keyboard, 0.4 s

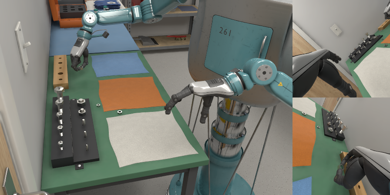R -272 562 1112, 0 100 0, -47 0 -88, 6, tips 18 32 106, 18 61 107, 6 45 65. L 128 447 632, -41 91 -6, 90 42 15, 96, tips 15 12 123, 21 -106 124, 4 -106 125. Base. Camera 1430, 2 53 85, 100 -4 0

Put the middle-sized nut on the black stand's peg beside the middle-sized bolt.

R> d15 r6 s44 q3 x6
